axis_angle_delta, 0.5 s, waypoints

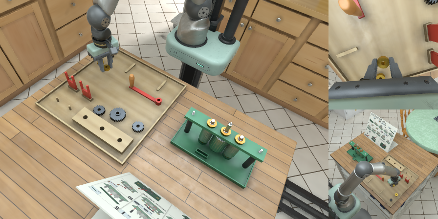R 453 -180 62, 0 0 -100, 96 -28 0, 28. Base. Camera 924 331 718, -54 -25 -81, -54 84 10

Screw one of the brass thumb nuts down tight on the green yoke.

position: 0.7 13.2 14.0; rotation: 0.00 0.01 1.00 25.5; gripper: 0.1
base: 0.0 0.0 0.0
